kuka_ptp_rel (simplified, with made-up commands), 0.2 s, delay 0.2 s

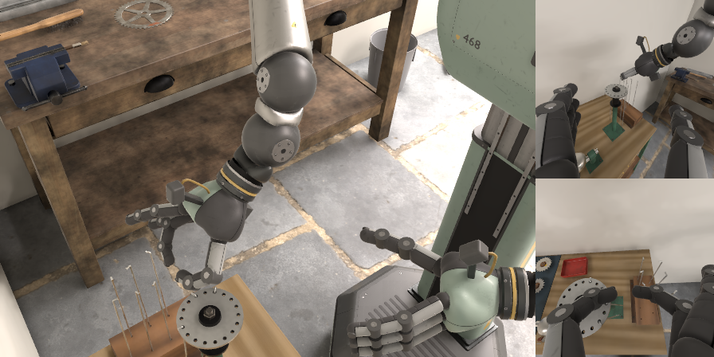R joints 111 11 -120 89 -53 -25 -104, 728 -22 1122, 73 3 -68, 3 -100 -1, 18, tips 0 -19 129, 23 101 130, 0 17 131, -23 102 130. L joints -47 106 18 130 19 -3 172, 554 175 1193, 68 -70 -20, -71 -70 3, 126, tips 0 76 145, 23 -74 147, 0 -74 147, -23 -74 147. Torso joints 833. Base. Camera 867 410 1761, -40 -57 -72, -83 56 1

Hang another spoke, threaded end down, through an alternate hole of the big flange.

R: PTP_REL {A1 -0.74, A2 3.99, A3 -2.28, A4 3.63, A5 2.97, A6 -2.77, A7 -1.57}
R: GRIP(19.0)
L: PTP_REL {A1 0.11, A2 0.00, A3 0.01, A4 0.02, A5 -0.09, A6 -0.02, A7 0.08}
